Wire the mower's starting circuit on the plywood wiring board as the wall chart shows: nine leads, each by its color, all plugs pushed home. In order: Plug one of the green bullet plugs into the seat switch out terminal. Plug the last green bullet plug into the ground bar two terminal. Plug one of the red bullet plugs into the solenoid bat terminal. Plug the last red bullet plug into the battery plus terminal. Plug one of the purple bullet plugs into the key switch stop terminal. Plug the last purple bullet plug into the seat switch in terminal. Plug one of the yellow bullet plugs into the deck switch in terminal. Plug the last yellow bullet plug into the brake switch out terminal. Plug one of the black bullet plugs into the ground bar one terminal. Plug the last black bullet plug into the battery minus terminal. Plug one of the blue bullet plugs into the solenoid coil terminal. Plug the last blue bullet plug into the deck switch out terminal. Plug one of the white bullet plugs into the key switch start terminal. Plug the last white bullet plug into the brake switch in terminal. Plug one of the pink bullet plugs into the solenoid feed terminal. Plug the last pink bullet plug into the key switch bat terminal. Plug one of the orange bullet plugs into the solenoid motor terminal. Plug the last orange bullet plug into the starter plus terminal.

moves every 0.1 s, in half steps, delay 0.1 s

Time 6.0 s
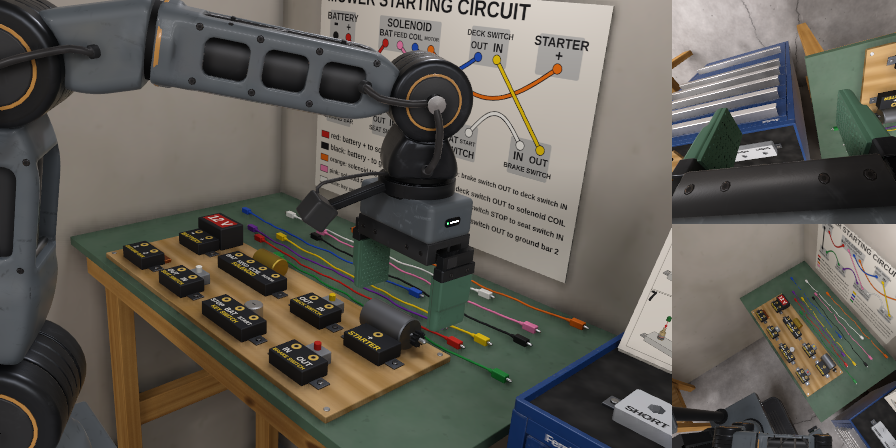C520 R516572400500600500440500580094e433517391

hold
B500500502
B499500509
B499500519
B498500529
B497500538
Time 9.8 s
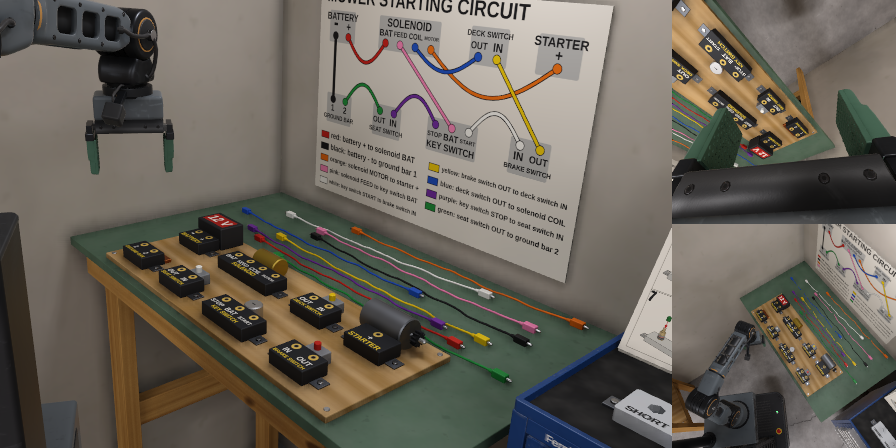C520 R419572509500600500404500472094e397517430

B563502534
B559502532
B550501526
B542501521
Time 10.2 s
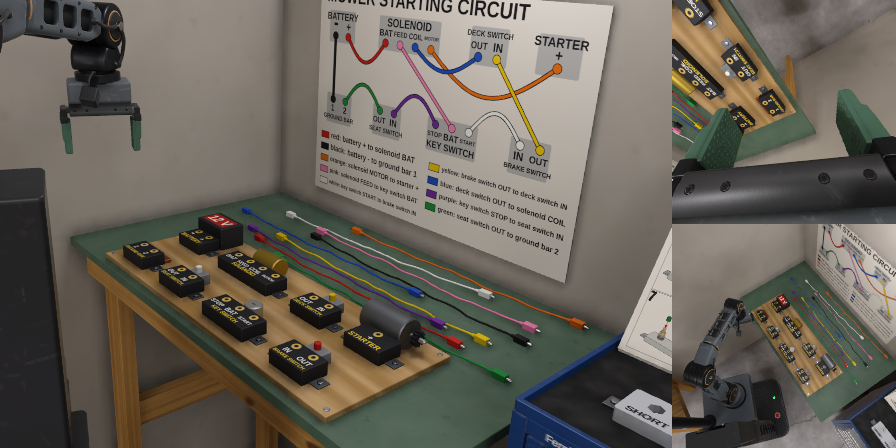C520 R399572534500600500407500462094e386517453

B530500515
R504500497 B518500509
hold
B502500495
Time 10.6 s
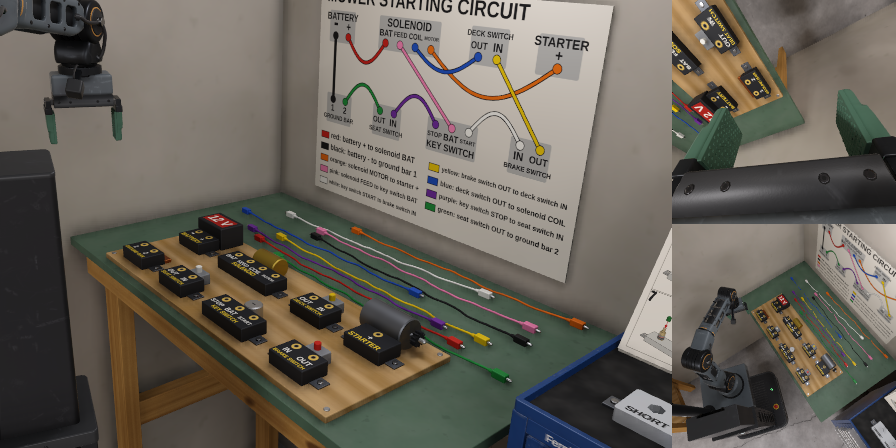C520 R391572545500600500409500459094e382517461

B503500486
B506500476
B508500468
B510500461
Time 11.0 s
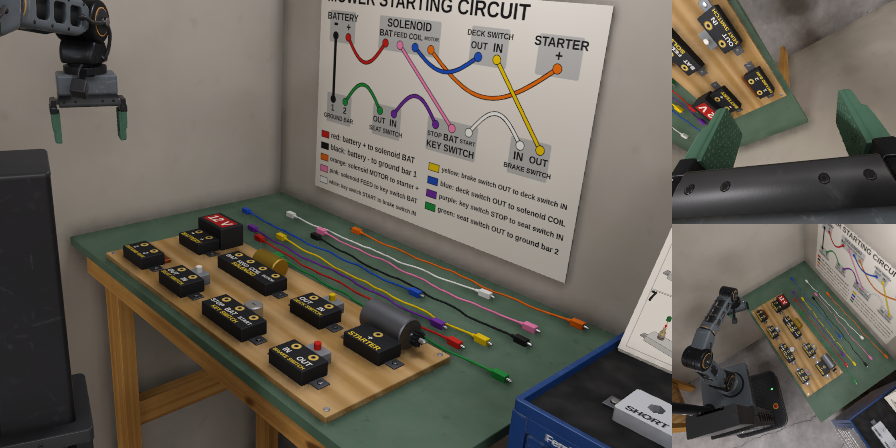C520 R395572546500600500407500463094e383517464

B513500454
R502500501 B515499447
B516499441
B518499436
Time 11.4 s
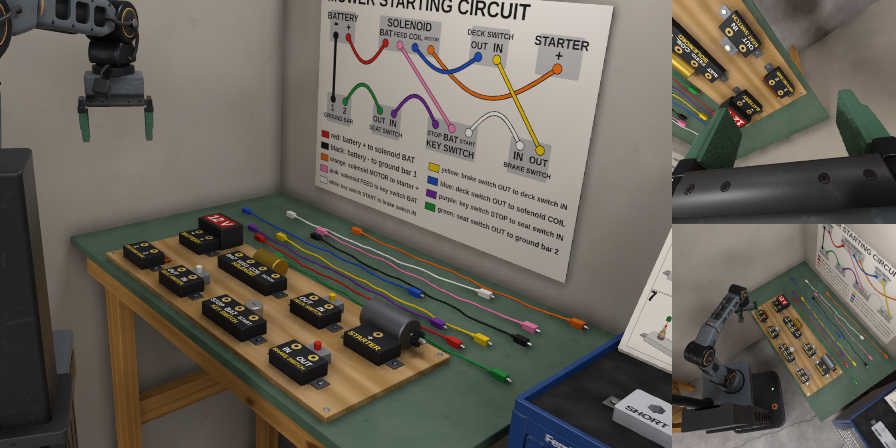C520 R406572549500600500403500474094e384517468

B519499431
B520499426
B522498422
B523498418
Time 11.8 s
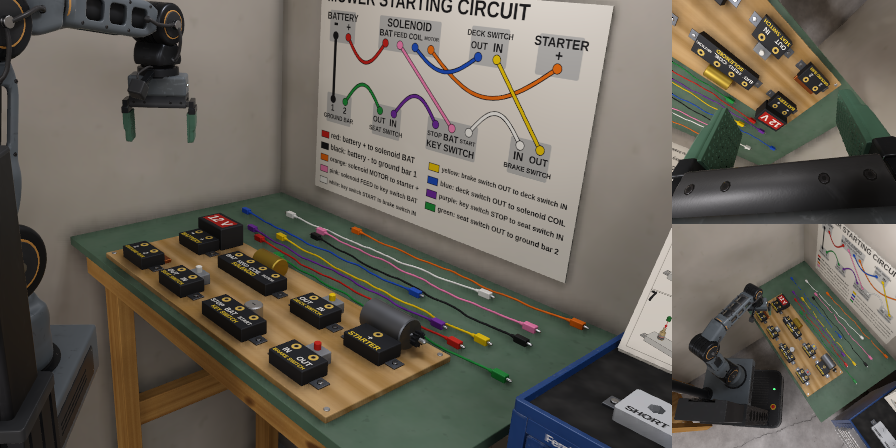C520 R425572550500600500400500494094e387517476

B523498417
B523498417
B524498415
B524498414
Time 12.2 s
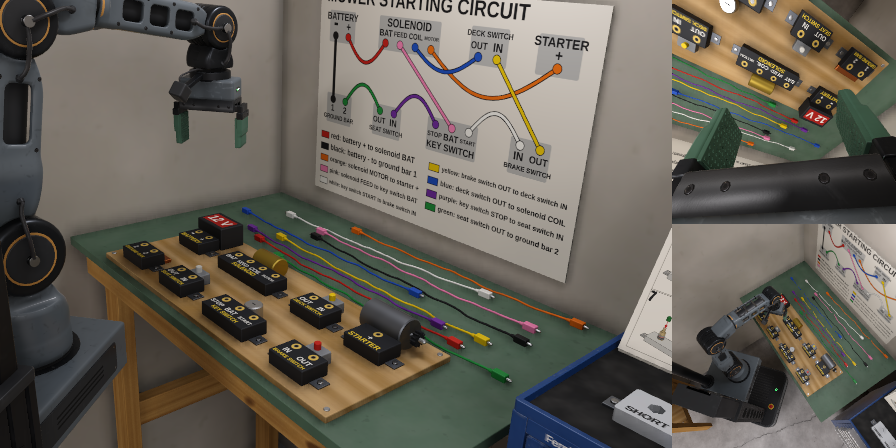C520 R451572546500600500402500522094e395517486

R502500500 B524498417
B523498418
B522498420
B521498425
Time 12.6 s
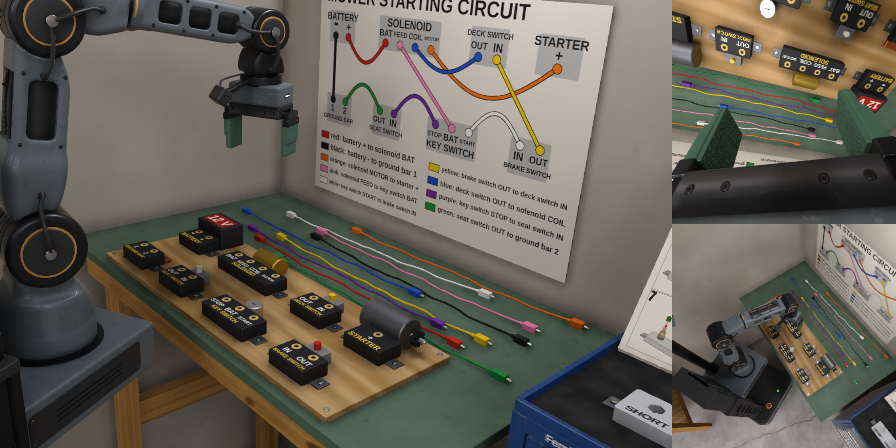C520 R473572537500600500411500545094e403517492

B520498429
B519498432
B518499438
B516499444
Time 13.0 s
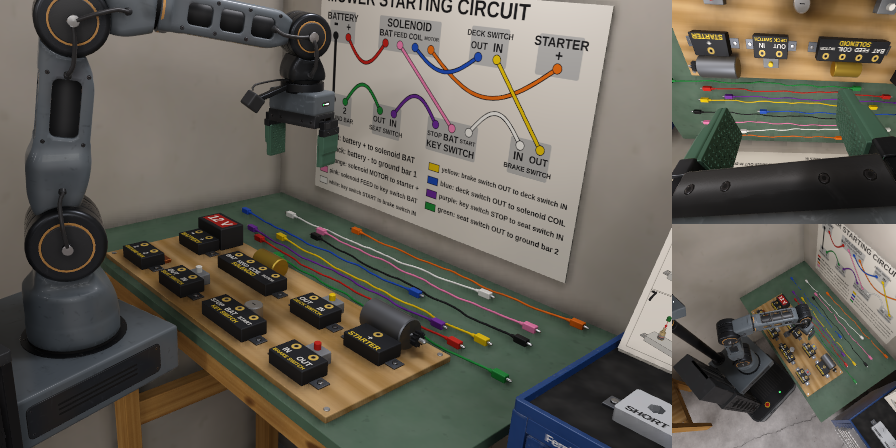C520 R487572526500600500421500561094e409517495

B513499452
B512499457
R498500501 B510499465
B508499472
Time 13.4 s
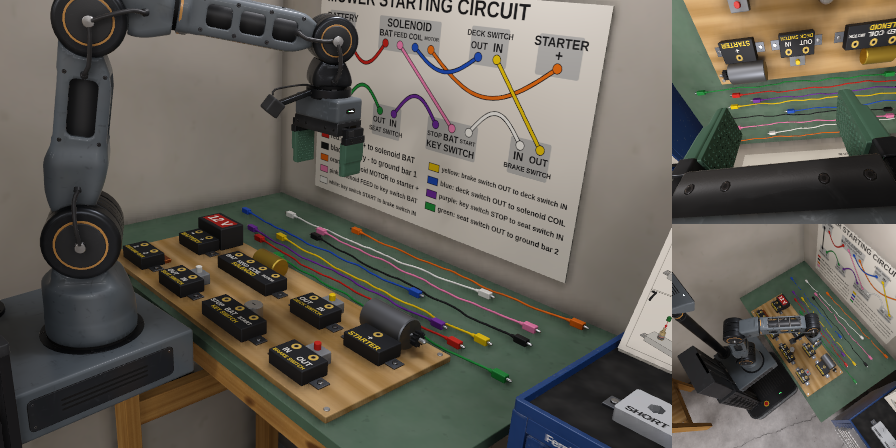C520 R497572516500600500431500572094e415517497

B505499481
B503499489
hold
hold
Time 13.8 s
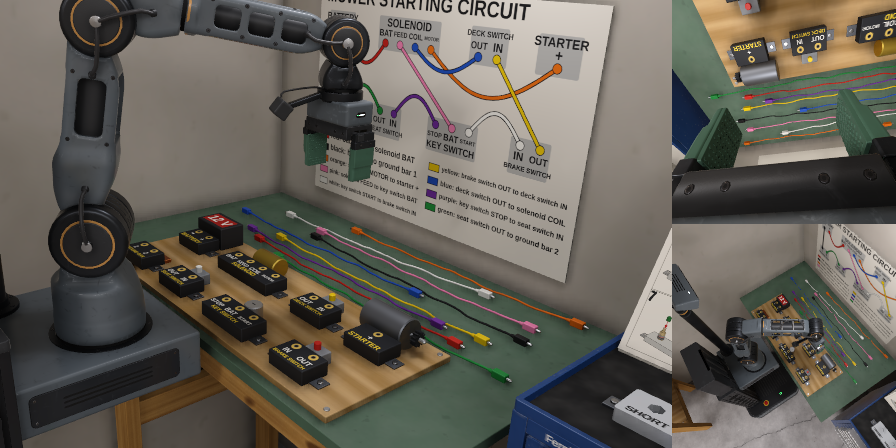C520 R500572512500600500435500576094e418517498

hold
B500500500 E497505
E485525
E469551
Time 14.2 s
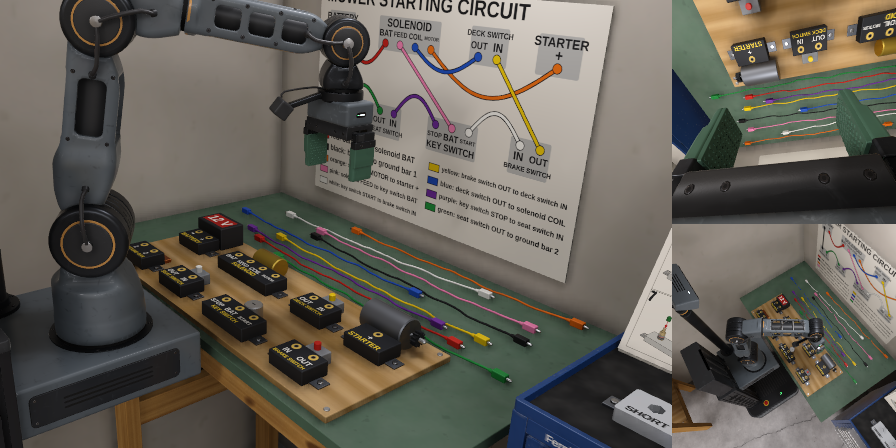C520 R500572512500600500435500576094e418517498

E459568
E461563
hold
hold
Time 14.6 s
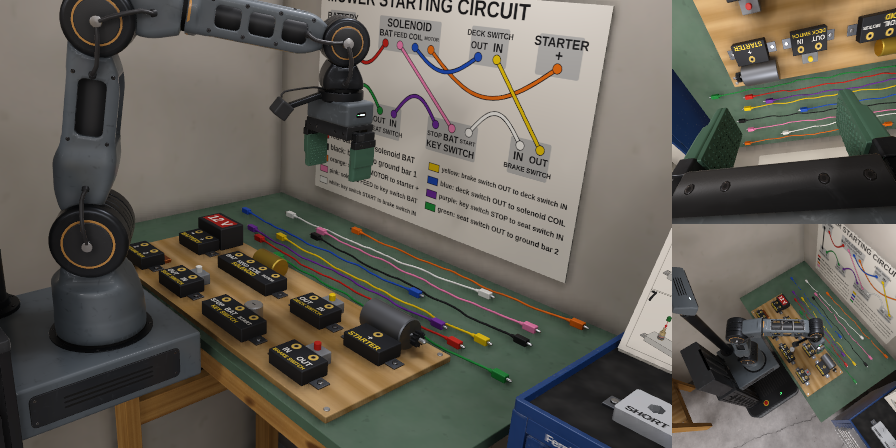C520 R500572512500600500435500576094e418517498

hold
hold
hold
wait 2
R506504499498496503460
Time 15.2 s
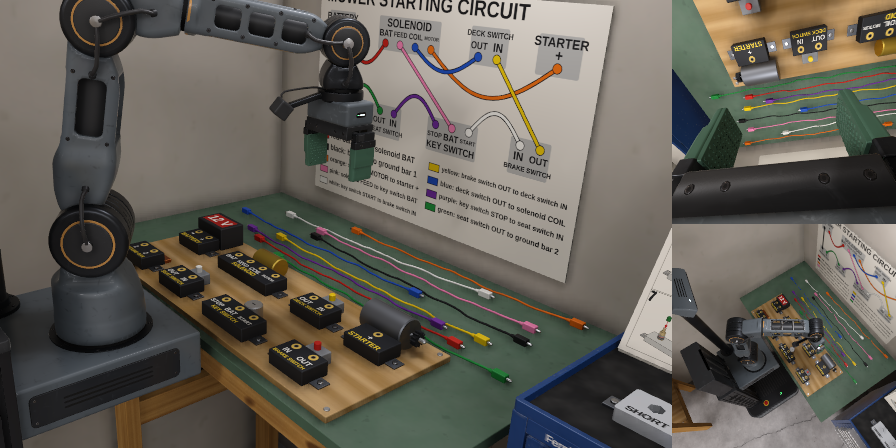C520 R500572512500600500435500576094e418517498

R512510496494490506460
R526518493491482511460
R535524489486474515500
R546532487478462519460
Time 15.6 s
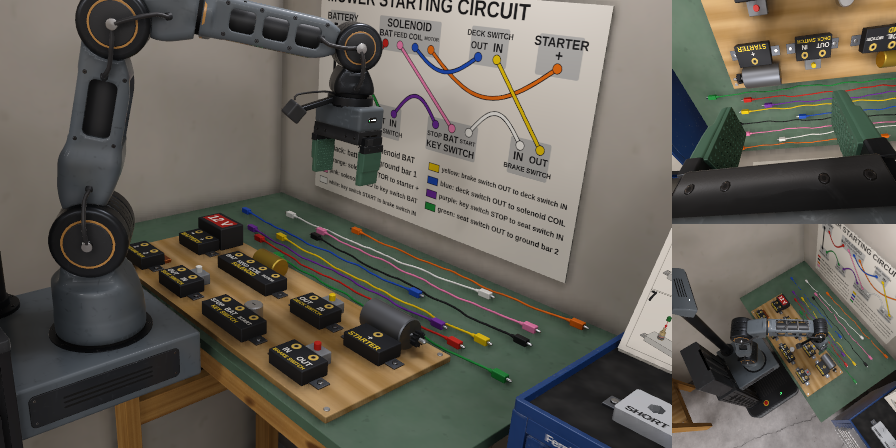C520 R505575510493599493426499568076e426518499

R555536485471454519460
R563542483466450519460
R570546481463446517500
R582556479461446513500
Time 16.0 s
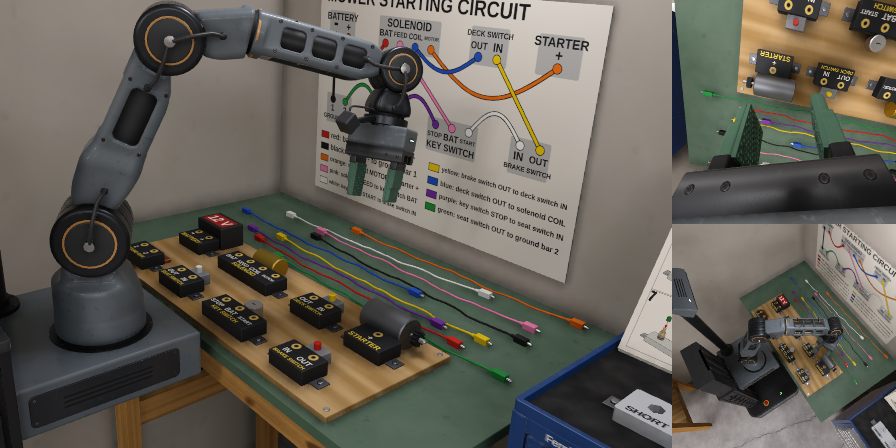C520 R516582507486594470409499542045e440523503

R592564478460448510500
R602572478459448505500
R608574477458446502500
R598568480459444497500
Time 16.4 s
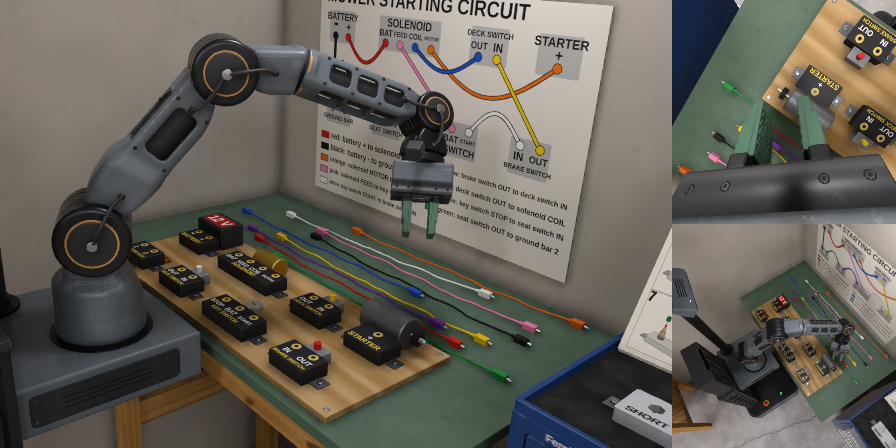C520 R536596503497581441400499505027e457534509

R586558484459444493500
R570550488460446488500
R560554491462448485500
R543574497473460487500
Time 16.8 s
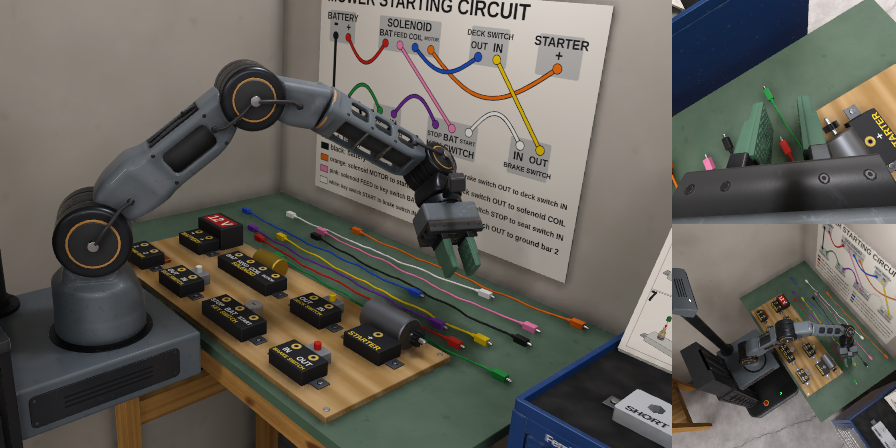C520 R555610499531557423407499462027e467545514

R527594498482472491500
R513594499
R503580499499494497500
R498556499501498498500
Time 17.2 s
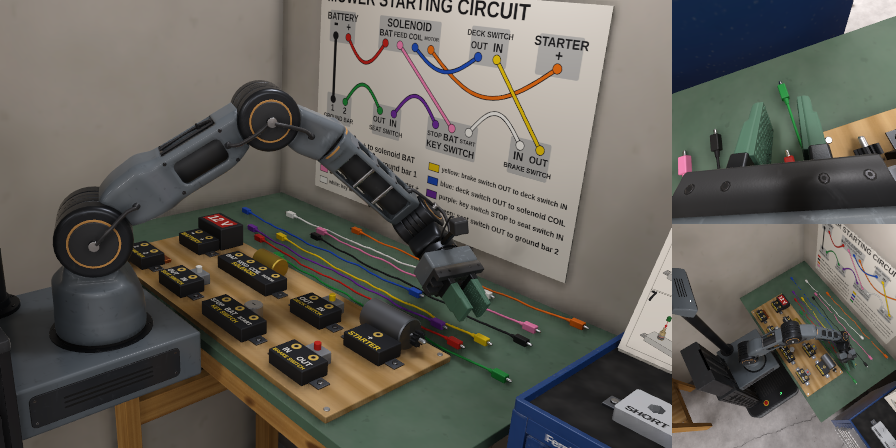C520 R559626499542549424413499451027e472552516

R497536501
R500516500
hold
hold
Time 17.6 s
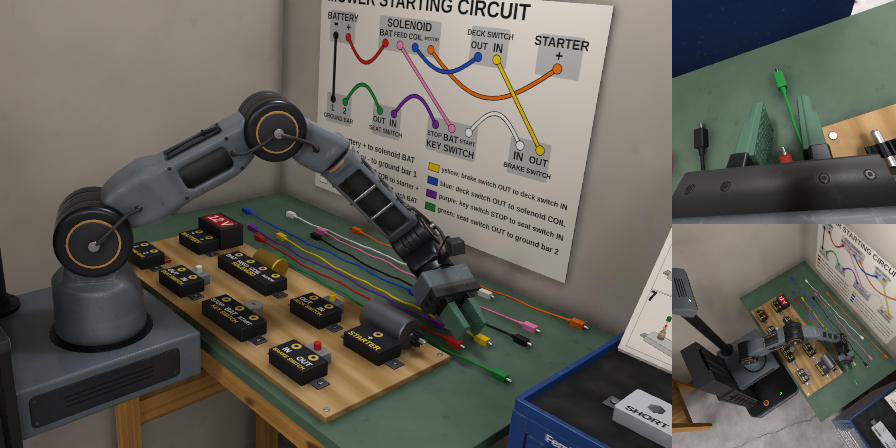C520 R559633499543549424413500451027e474556517

hold
R503502495500500500497
R509506487500498500500
R518512471500496500500
R527516458500496500500
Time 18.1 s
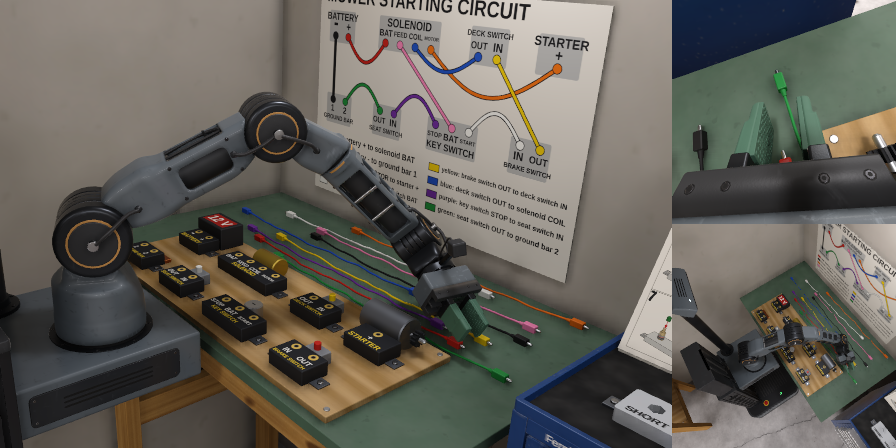C520 R560634497544549424413500450024e476557515

R533518452501496498500
R532520454500494500500
R523520465500494500500
R514522478
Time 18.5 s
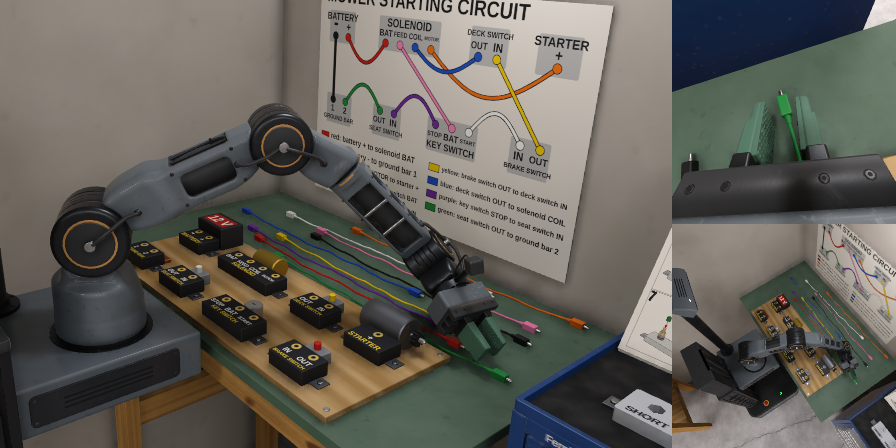C520 R566638487546549426415500447024e479562510

R506520490
R502518497
R501510498
hold
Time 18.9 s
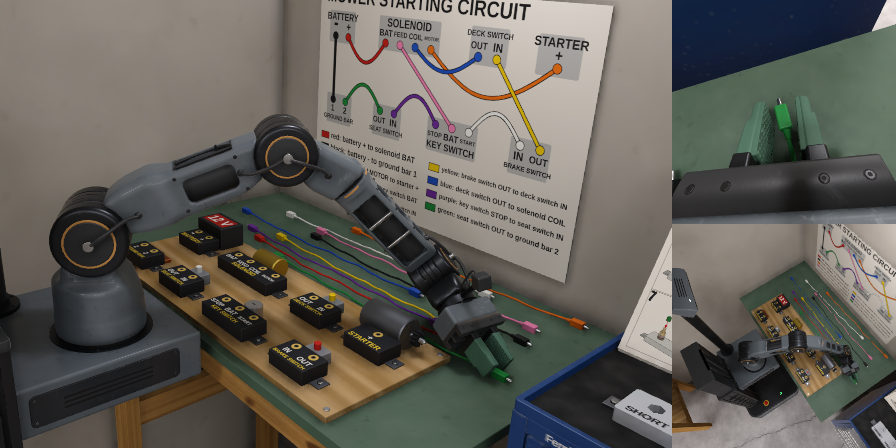C520 R568642485547549426416500446024e480564509

hold
R500500500500500500476
hold
hold
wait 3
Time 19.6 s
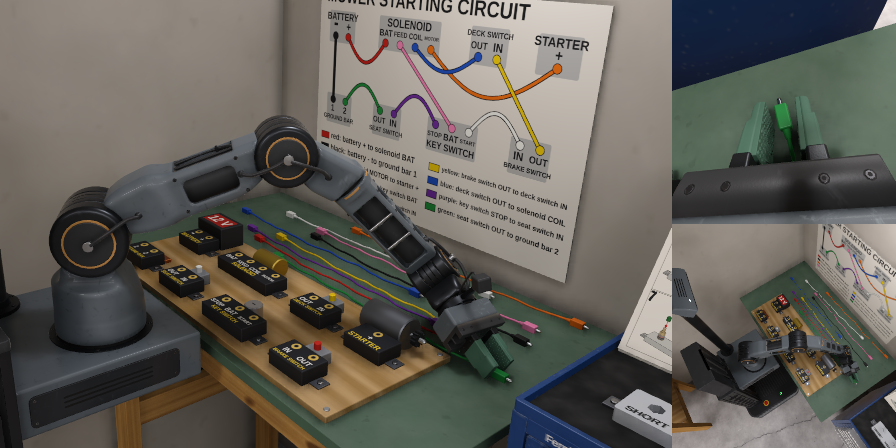C520 R568642485547549426416500446016e480564509

hold
hold
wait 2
R500490500
R500476500
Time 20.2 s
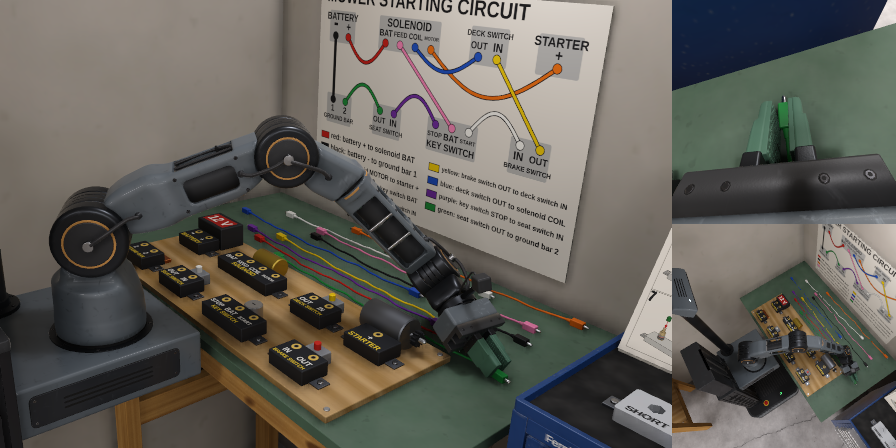C520 R568641485547549426416500446012e480564509

R500450500
R500426500
R497400501500502500500
R491386503502506501500
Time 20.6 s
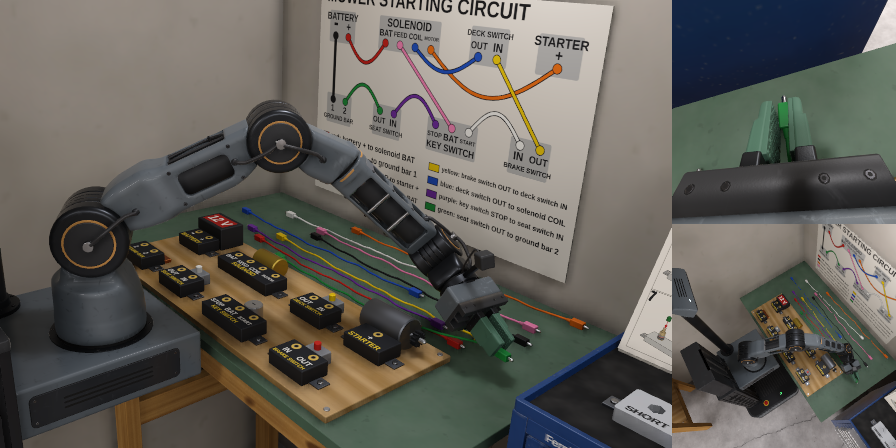C520 R568630485547549426416500446012e478558509

R465396513513524506500
R439422525522544510500
R422456536530554512500
R415484540533558512500
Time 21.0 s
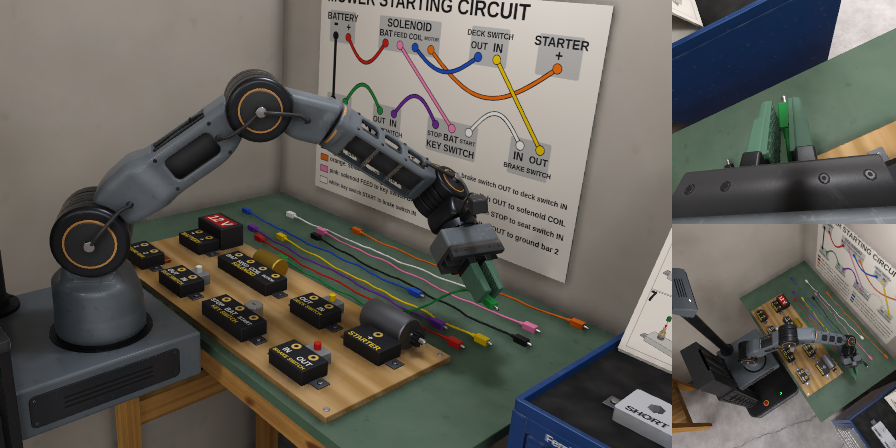C520 R556610490524562425405501470012e469545510

R410498540535560508500
R403502544536562504500
R395502549536562499500
R386500555537562495500
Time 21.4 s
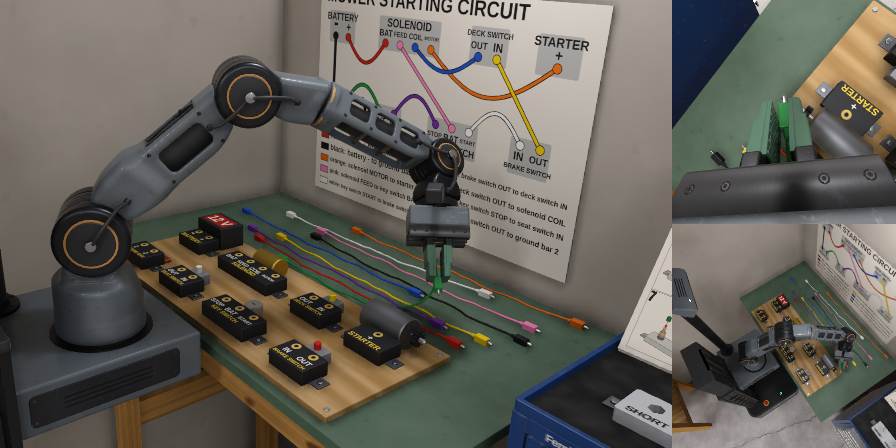C520 R539609498496578437400501507012e466542510

R378500560533558493500
R372500563531554492500
R371498564528552490500
R373498564525548487500
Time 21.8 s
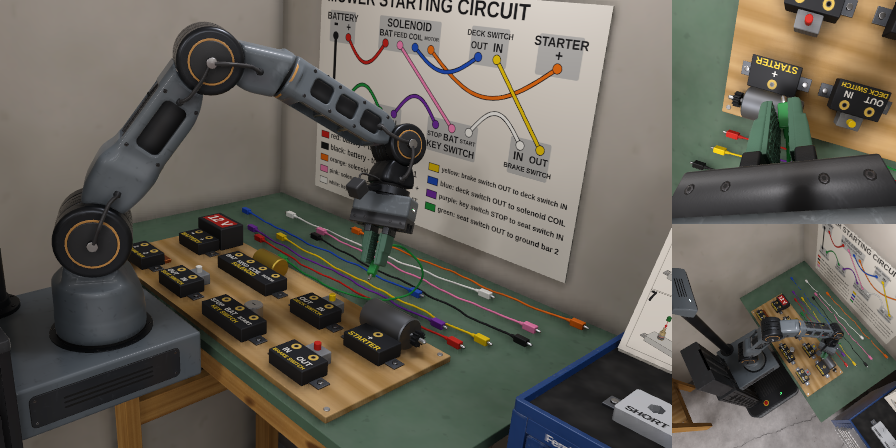C520 R510609512481592465413501550012e447527507

R375498565523548486500
R374498566522548484500
R377498566521546482500
R377498566519546481500
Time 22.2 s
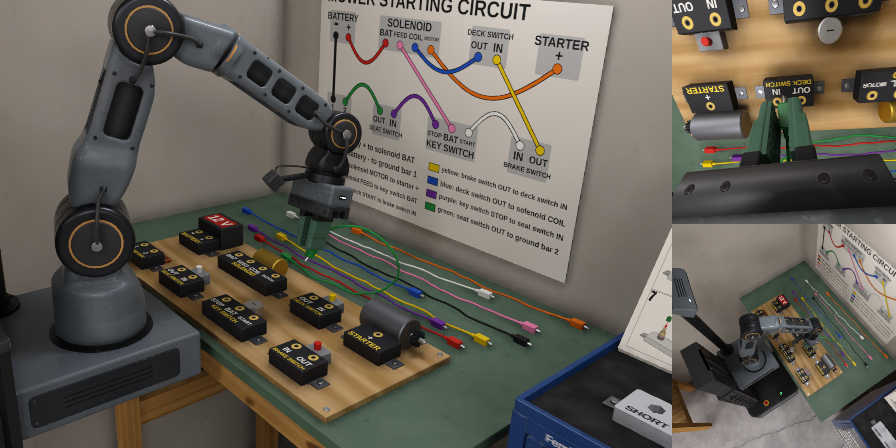C520 R487609524484597483432501573012e431520504

R377498566516548479500
R381498564515548476500
R390500560513546475500
R400500555512546477500
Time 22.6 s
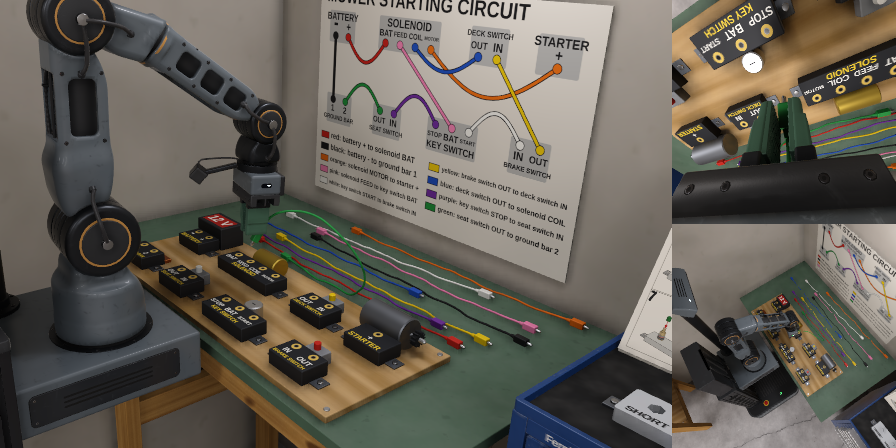C520 R462608537498600498460501592012e408517495

R415500547510544478500
R428500542507542478500
R436500537504540479500
R441500536504540479500
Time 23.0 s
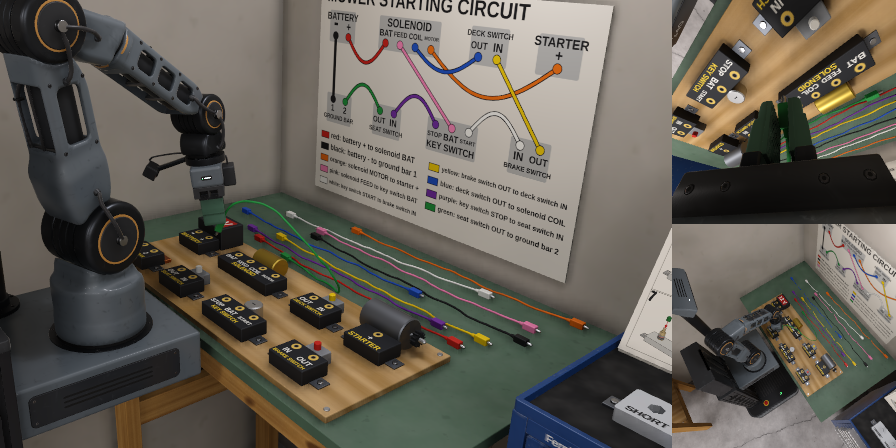C520 R445608547515599501490501599012e401518483

R442500534501540477500
R442502534498542477500
R440502538495546475500
R437502538494548472500
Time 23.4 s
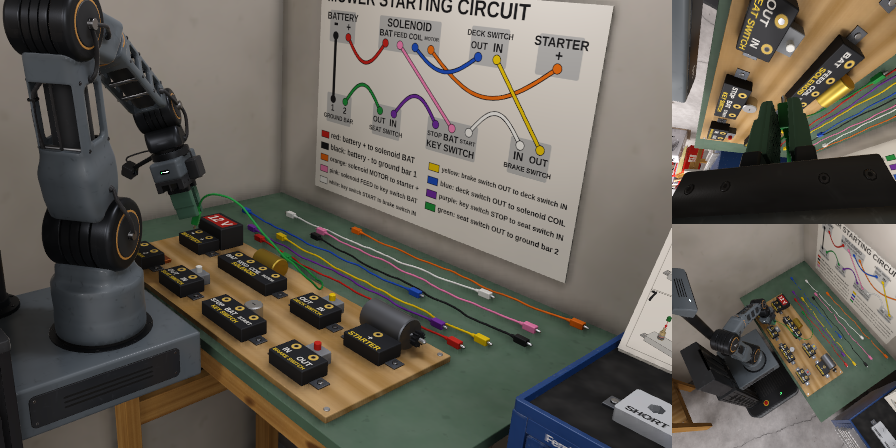C520 R432608554533594491524501597012e409517487

R442506534493544474500
R455512526493534481500
R473518516495522490500
R488520507498510496500
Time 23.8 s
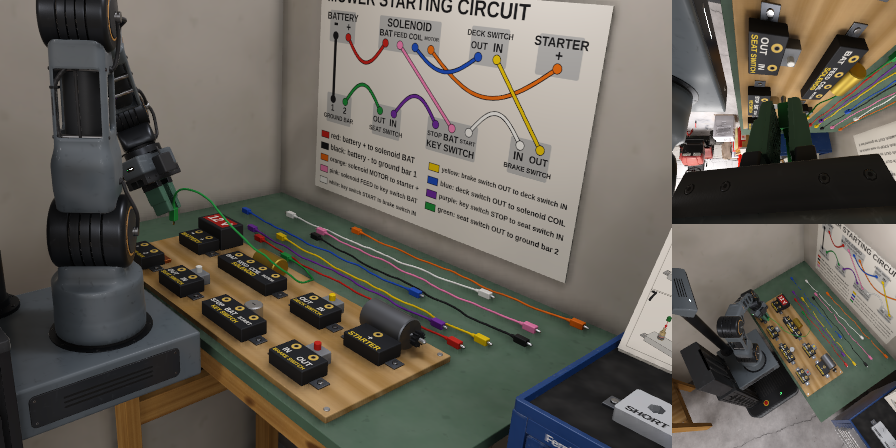C520 R422610560542588477548500588012e409517504

R494514501
hold
R500500500
hold
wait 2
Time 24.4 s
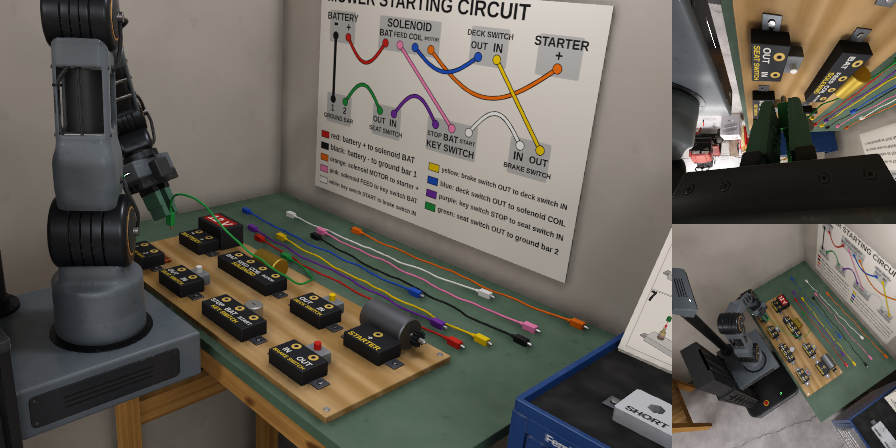C520 R421612560542588477549500587012e408517505

R504510498
R508522495
R514540490
R519552486
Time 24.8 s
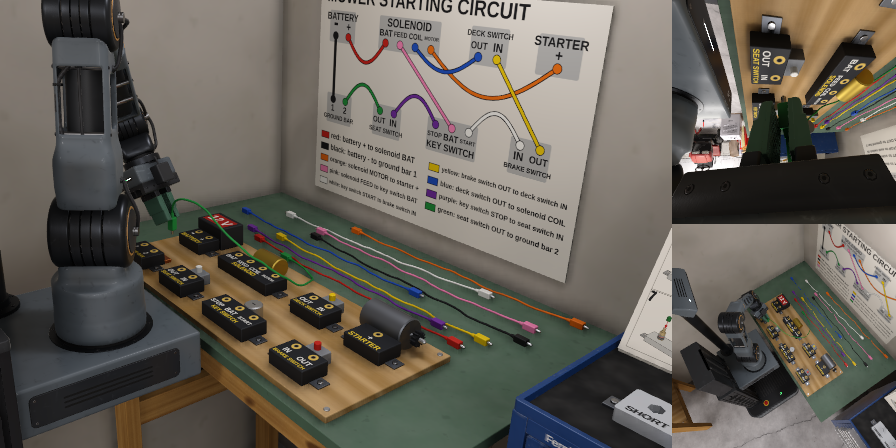C520 R423617559542588476549500587012e408517508

R520558484
R519554486
R512542489500500500500
R506528494
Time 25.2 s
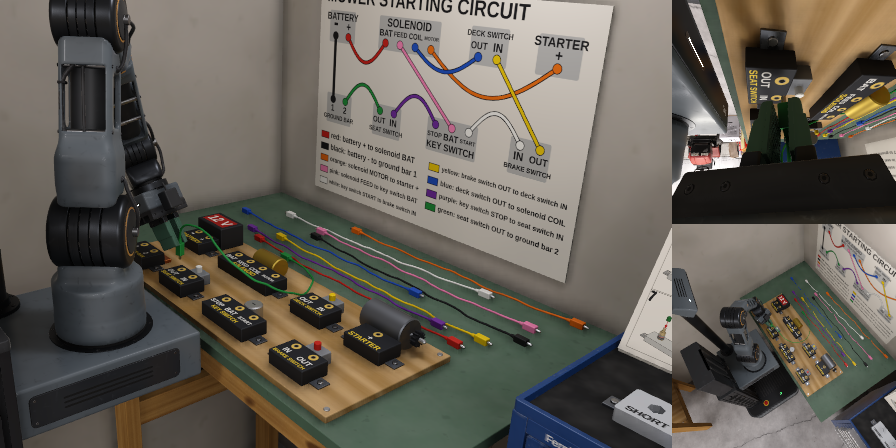C520 R427628556542587476549500587012e408519515

R501518498
R500512500
R500510500
R500512500
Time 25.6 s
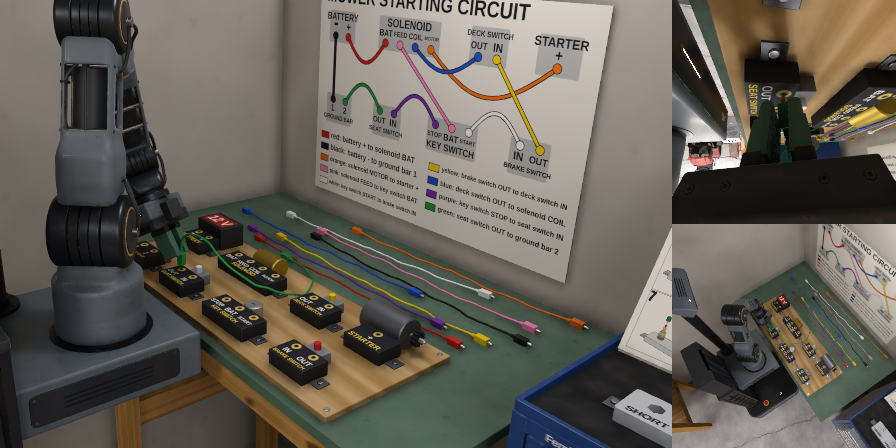C520 R427631556542588476549500587012e408519517

R500514500
R498516499
R498518499
R498520499
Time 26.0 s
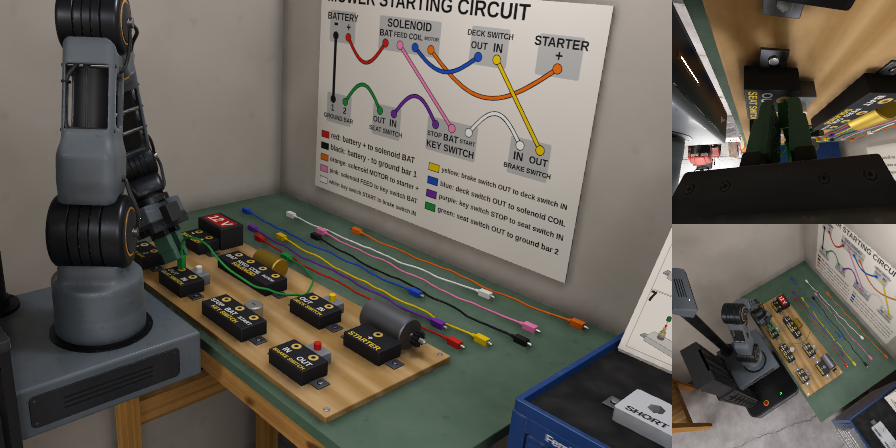C520 R427632556543587476549499587012e408520519

hold
hold
R500508500
R500506500502502504510
R500504500502502504506
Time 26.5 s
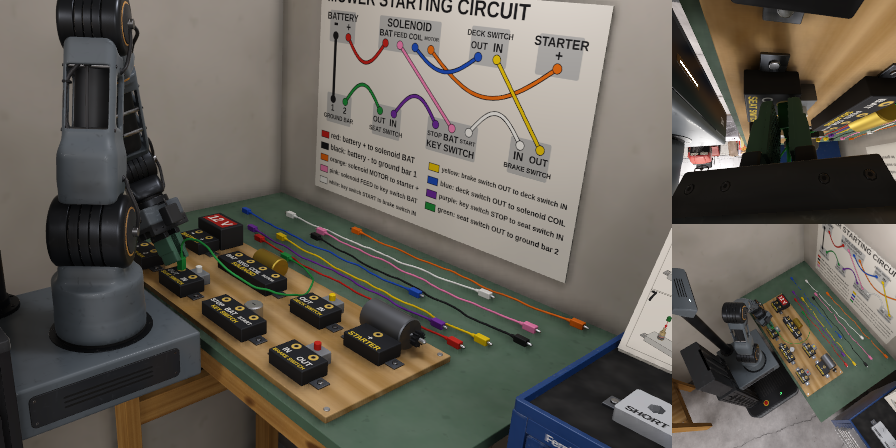C520 R427633556544587476549500587012e408520521

R500504500501500503500
hold
hold
R497490501
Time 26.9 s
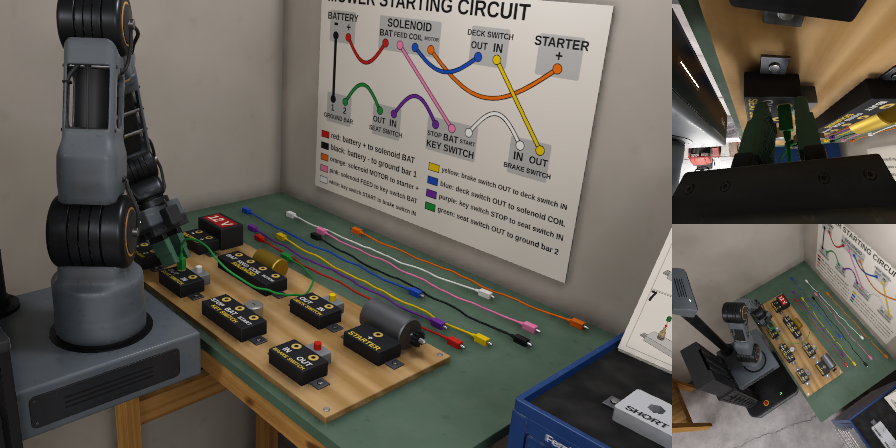C520 R427634556543587476549500587018e408521521

R493478503
R490458505
R490440508502500501500
R497420508503502507500
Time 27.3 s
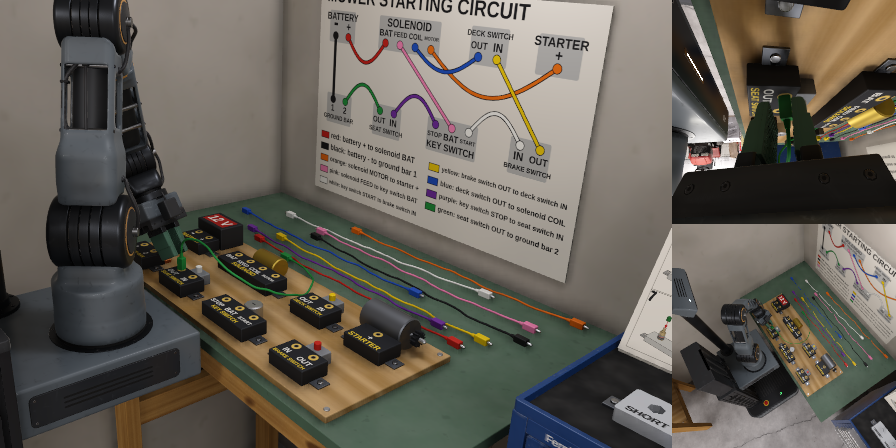C520 R425629557543587476549500587018e408519517

R511410509507504514504
R532422516518508531500
R553442525527512546500
R570458531531514551500
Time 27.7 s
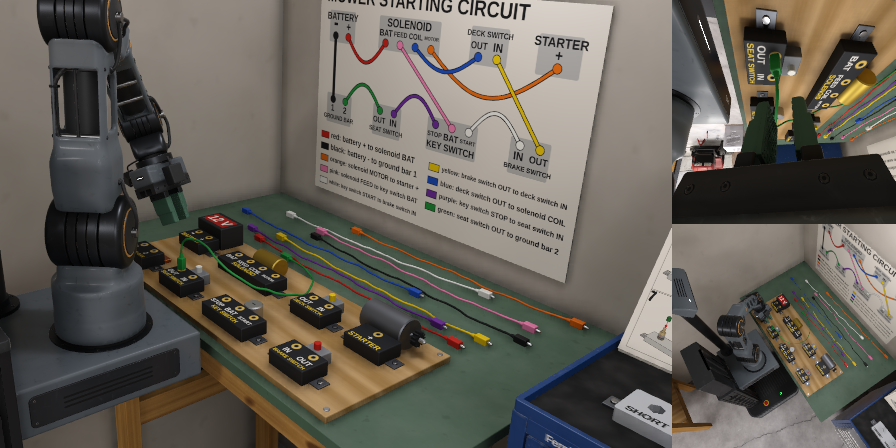C520 R427612559531593482551500586022e410517500

R580470535535512553500
R593486541537512550500
R607498545538512548500
R615506547538512548500
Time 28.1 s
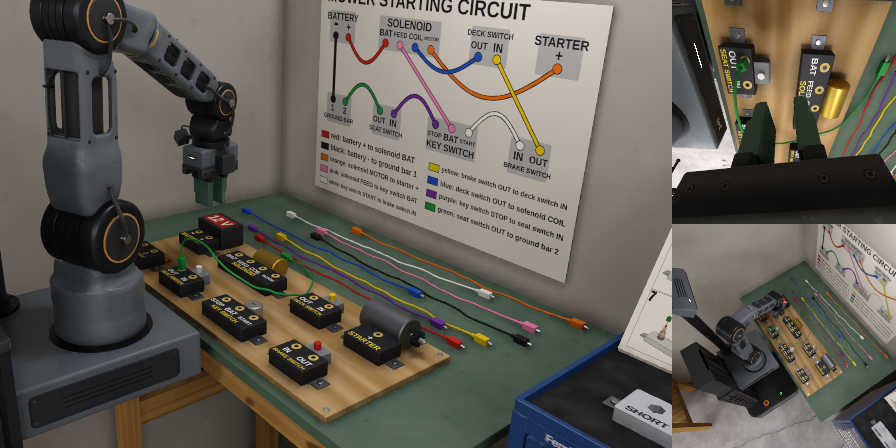C520 R447605568488599509561500580022e414517503

R614510545541512548500
R604514541542514546500
R592518538543514547500
R579524532545512548500
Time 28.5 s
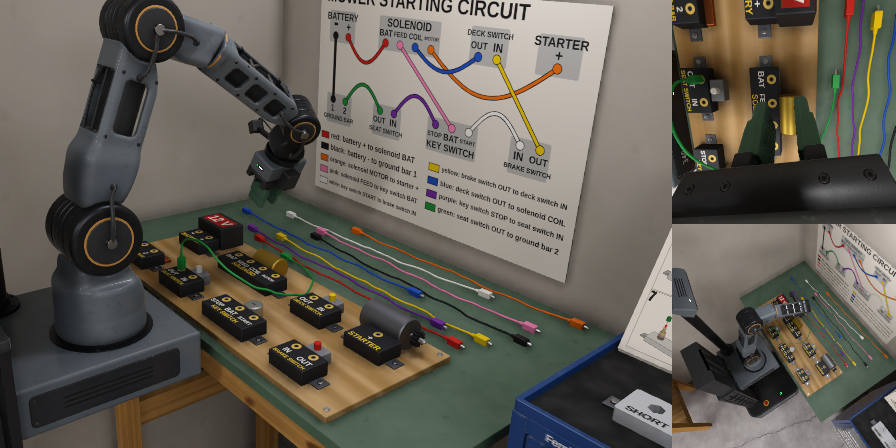C520 R467606576461585535567500574022e430521513

R566536526543512544500
R546562518533510533500
R528588511524506522500
R510590506512502510500
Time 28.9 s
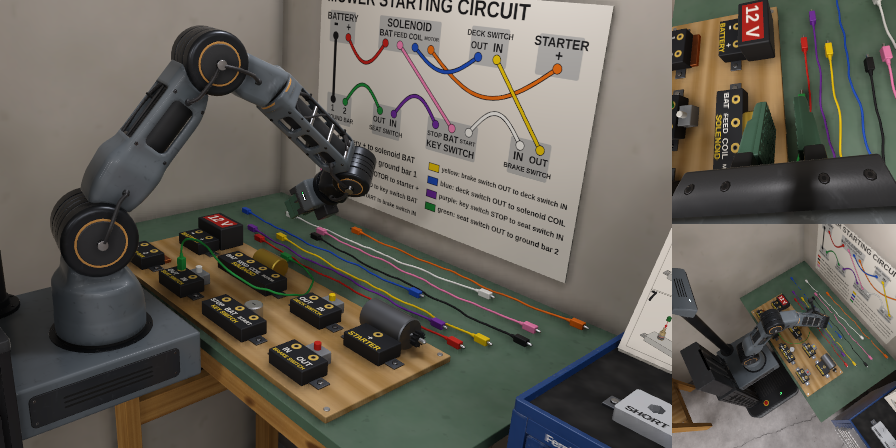C520 R482614582443555561573500568022e453534520

R501578503
R497556501
R498536499
R500516500
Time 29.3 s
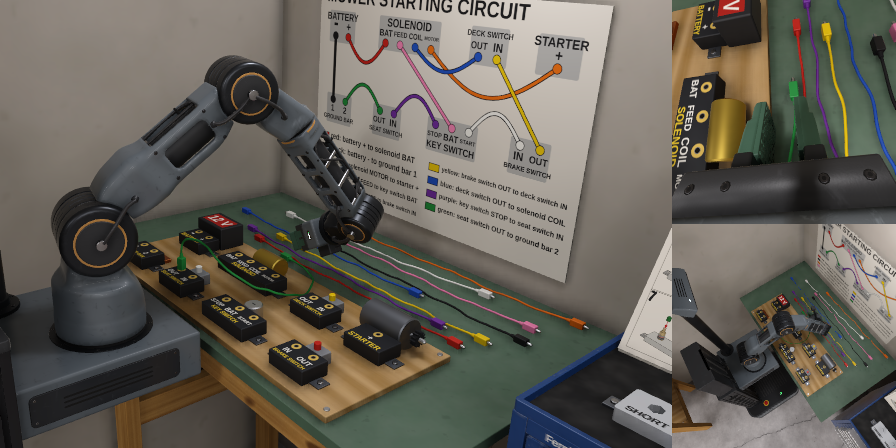C520 R484630583441549565574500567022e463544524

hold
hold
hold
R494504506
R490508515499502502500
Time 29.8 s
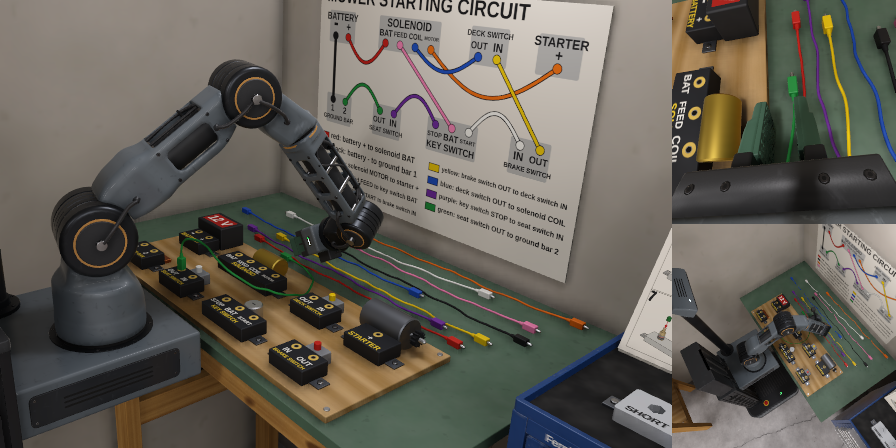C520 R484632583442549565574499567022e463545524

R483514527
R476518537500502500500
R474522540500504500500
R475524539
